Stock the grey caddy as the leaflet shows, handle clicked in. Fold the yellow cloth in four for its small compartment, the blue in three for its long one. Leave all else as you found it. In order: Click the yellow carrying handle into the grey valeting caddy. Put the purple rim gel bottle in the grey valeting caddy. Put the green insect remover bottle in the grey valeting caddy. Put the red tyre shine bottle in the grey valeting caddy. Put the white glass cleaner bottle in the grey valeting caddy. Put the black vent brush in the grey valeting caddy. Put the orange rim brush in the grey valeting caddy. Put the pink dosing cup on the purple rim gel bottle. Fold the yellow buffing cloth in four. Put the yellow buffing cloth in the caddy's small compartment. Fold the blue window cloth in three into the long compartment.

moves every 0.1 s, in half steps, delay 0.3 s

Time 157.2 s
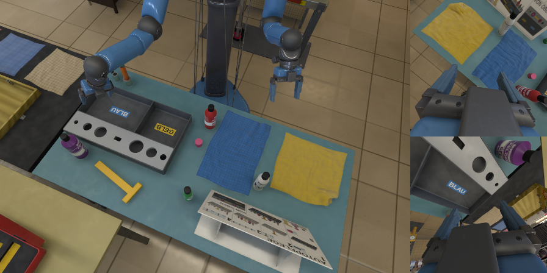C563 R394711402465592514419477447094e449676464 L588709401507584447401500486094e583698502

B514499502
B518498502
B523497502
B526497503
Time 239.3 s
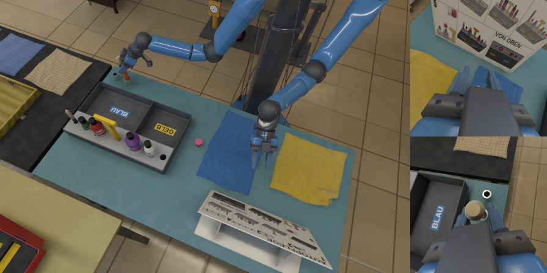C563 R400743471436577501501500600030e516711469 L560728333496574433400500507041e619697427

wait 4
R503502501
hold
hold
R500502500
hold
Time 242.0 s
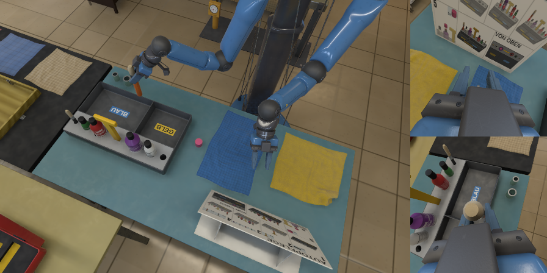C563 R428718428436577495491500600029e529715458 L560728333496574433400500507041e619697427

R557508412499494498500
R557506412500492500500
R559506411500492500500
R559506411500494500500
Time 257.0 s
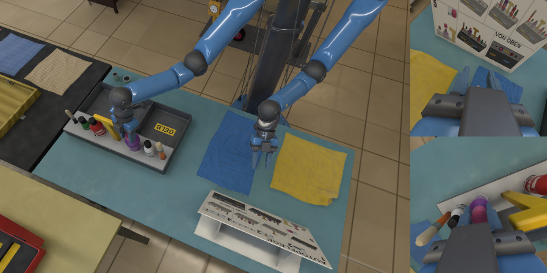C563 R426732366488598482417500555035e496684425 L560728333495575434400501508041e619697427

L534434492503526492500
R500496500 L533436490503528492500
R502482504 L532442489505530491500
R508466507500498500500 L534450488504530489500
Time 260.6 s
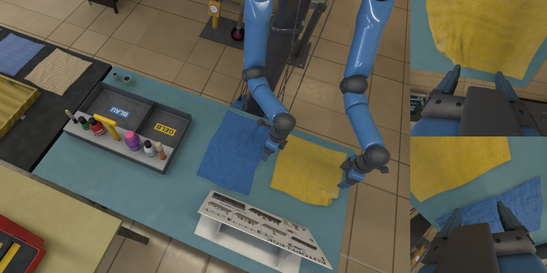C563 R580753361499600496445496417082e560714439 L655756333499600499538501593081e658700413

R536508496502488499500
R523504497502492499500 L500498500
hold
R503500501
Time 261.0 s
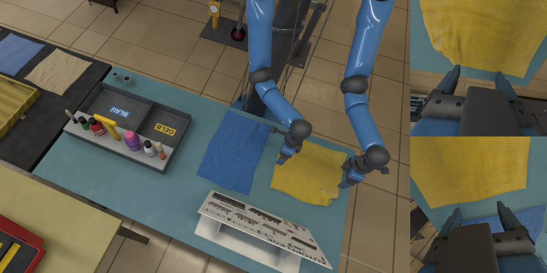C563 R595757359499600500459499409082e567711433 L656757333500600500539500592081e659700413

R500500500
hold
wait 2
R502516499 L500516500
R504536498 L500536500
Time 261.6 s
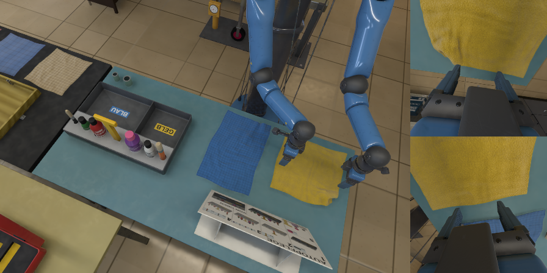C563 R596757358500600500461500408082e567710432 L656757333500600500539500592081e659700413

R505554496 L501554497
R505562496 L501562497
R503554496 L502554499
R502538499 L500538500
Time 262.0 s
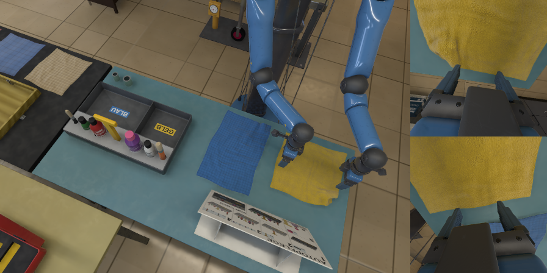C563 R597762358500600500461500408082e568710432 L656762333500600500539500592081e659700413

R500518500 L500518500
hold
hold
R500504500 L500504500
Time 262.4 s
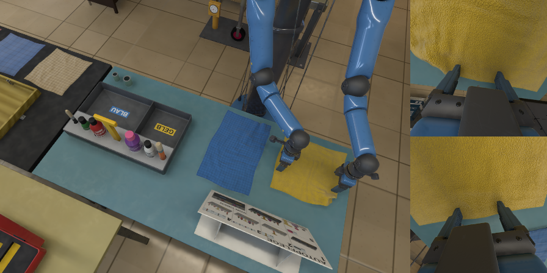C563 R597773357500600500461500408082e568710432 L656773332500600500539500592081e659698411

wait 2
R500502500500500500490 L500502500500500500490
R500502500499500498490 L500502500501500502490
R500502500499500498490 L500502500501500502490
R500502500499500498490 L500502500501500502500
R500502500499500498490 L500502500501500502490
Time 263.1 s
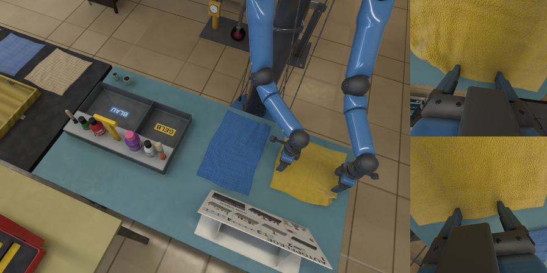C563 R597773357501600500461500408080e568710432 L656772333500600500539500592081e659698411

R500502500499500498490 L500502500501500502490
R500502500499500498490 L500502500501500502490
hold
R498502501499500498490 L500502500501500502500
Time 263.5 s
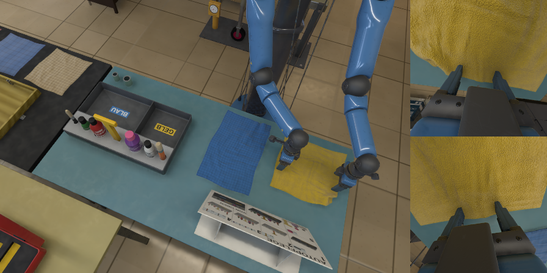C563 R597773357502600499461500408072e567710432 L656772332499600500539500592072e659698410

R498502501499500498490 L498502501502500504490
R498502501499500498490 L498502501501500502490
R500502500499500498490 L500502500501500502490
R500502500499500498490
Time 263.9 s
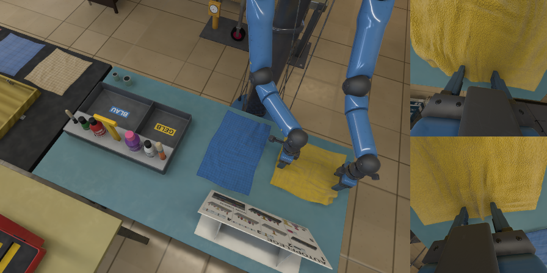C563 R597772357503600498461500408053e567710433 L656772332497600501539500592062e659698410

R499502498499500498490 L500502500501500502490
R497502499499500498490 L500502500501500502490
R498502501499500498490 L500502500501500502490
R500502500499500498490 L499500503501500502490
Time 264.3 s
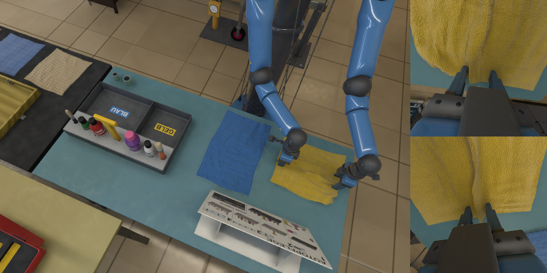C563 R597772358504600498461500408033e567711433 L656772332496600501539500592045e660697410

R500502500502500499490 L499500503501500502490
R497502499500500500493 L500502500501500502490
R497502499500500500493 L502502499501500502490
L500502500500500500490
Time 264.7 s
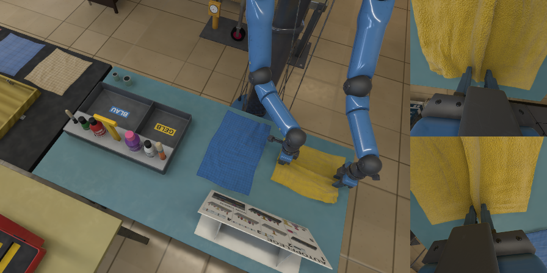C563 R597772358505600498461500408013e566711433 L656772333495600502539500592022e660697410

L500502500500500500493
L500502500500500500493
hold
R498500501499500498500
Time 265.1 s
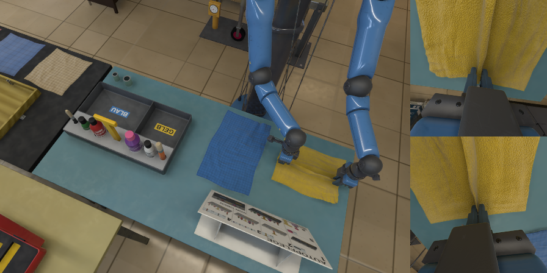C563 R597772357506600498461500408005e566711433 L656772333494600502539500592010e660697410

L500500500501500502500
hold
R500500500
R500500500499500498500 L502500499501500502500
hold
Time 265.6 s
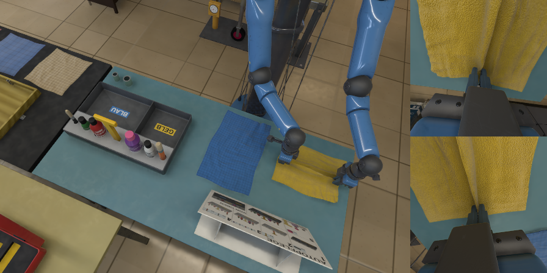C563 R597772357506600497461500408005e566711434 L656772333494600502539500592008e660697409

L500500500
hold
hold
R498484501496502502500 L496484495496502502500
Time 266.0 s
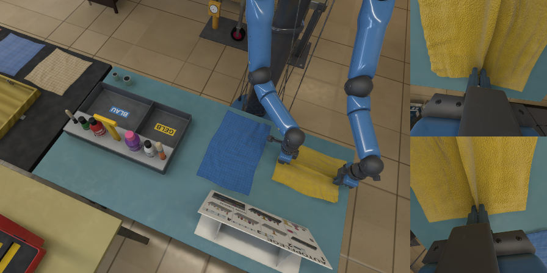C563 R597772357507600497461500408005e566711434 L656772333493600503539500592008e661697409

R495464503493506504500 L488464490493506504500
R491442504487510506500 L480442483489510505500
R487426506484514508500 L473428477484514508500
R483426506482518509500 L464426468480520510500
R479432503481522512500 L455432462480522510500
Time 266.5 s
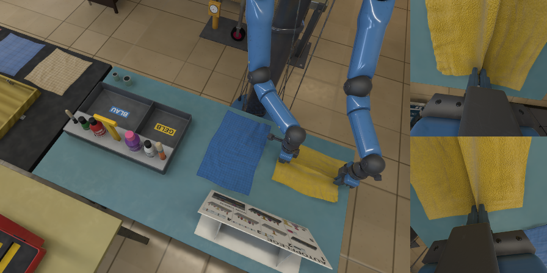C563 R596767358505600493458496409005e565713438 L654767331491600499542504591007e660699411

R474444502482526513495 L443442457481524512500
R471452501482526513500 L439452452482526513500
R473456500483526515500 L437456453483526515500
R474456497483526515500 L433456455483526515500
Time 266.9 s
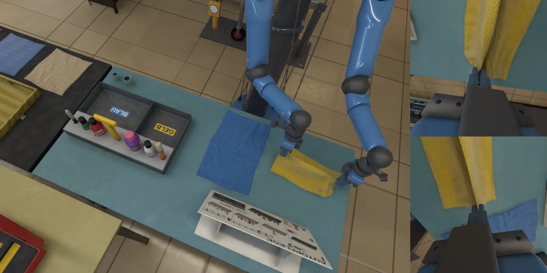C563 R593753359497598480448482417003e565714442 L647753325484598488552519583007e659699411

R476456496483526515500 L434456457484528517500
R480462501486526516500 L440460460486526516500
R501492511490520512500 L470490484490518512500
R525524523496512506500 L504522507495512507500
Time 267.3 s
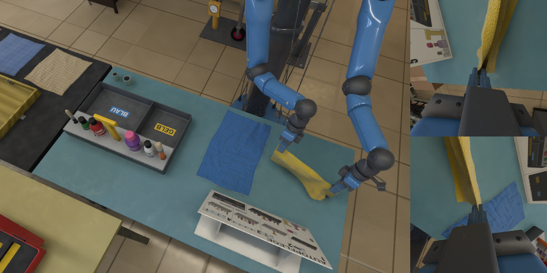C563 R586741358480593468434463435002e565715444 L631741313468593479566537565007e656692404

R538542532501506502500 L529544523498506501500
R544548534 L542550531
R544552534501500497500 L544552534501500497500
R543554532502500495500 L542552535503500496500
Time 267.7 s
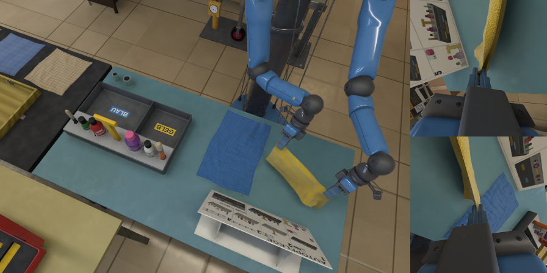C563 R587741361469589466429455446002e567715446 L625740310459589478571546554007e656690403

R541554533 L543552532
R541552533503500496500 L543552532503500496500
R543552532503500496500 L543552532
R543552532503500496500 L543552532503500496500
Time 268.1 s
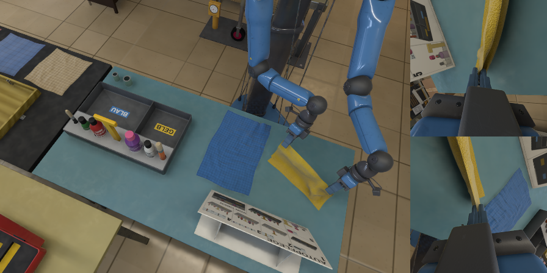C563 R598753369470590468428457446002e568716451 L636753318461590480572544554007e661698411

R539546530503498496500 L539546530503498496500
R536540527505500496500 L536540527503498496500
R528530522504500494500 L528532522505500496500
R521522516 L521524516505500496500
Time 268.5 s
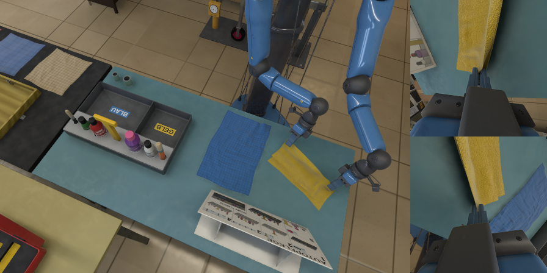C563 R606764375472591469427458445002e569716452 L644764324462591481573542554007e663701415

R510512511501500497500 L511512508
hold
R500500500 L501500502
hold
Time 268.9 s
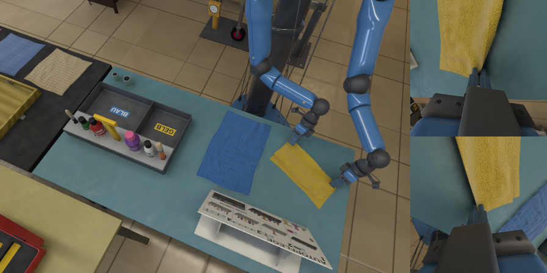C563 R613771381475592471426462444002e570716453 L651771330465592483574538556007e665703418

hold
R500500500500500500519 L500500500500500500515
hold
hold
hold
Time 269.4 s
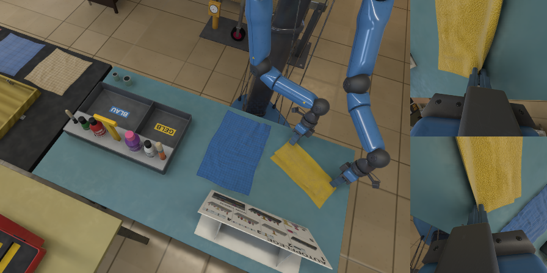C563 R613771381475592471426462444002e570716453 L651771330465592483574538556007e665704418

hold
hold
R507504505 L507504505
R518496514 L516498514
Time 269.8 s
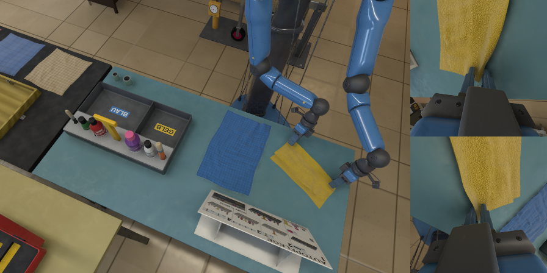C563 R612771380475592471426462444019e570716453 L651771329465592483574538556021e665703418

R528484522 L527484523
R531462523 L529462523
R527442518502498499500 L526442521
R515430508504494498500 L519430520502494499500
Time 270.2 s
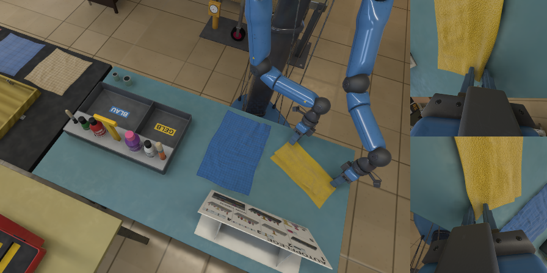C563 R615770382475592471426462444021e570716453 L653770331465592483574538556022e666704419

R505432491504488498540 L509432518505488497540
R490456471505478497540 L495458518507478496540
R481482456508470494540 L488480517509470496540
R476492452510466493540 L486492518511466495540
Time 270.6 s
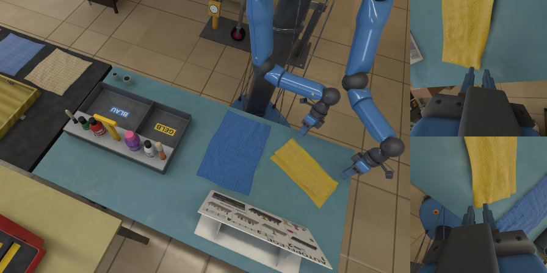C563 R620757385477593471428464441021e573715453 L659757336466593483572537559022e667707425

R476494452509466496540 L486494518511466495539
R475494454509466496540 L485494519511468495500
R475492454508466494530 L486494518509468496500
R477492453508468494500 L486492518509468496500
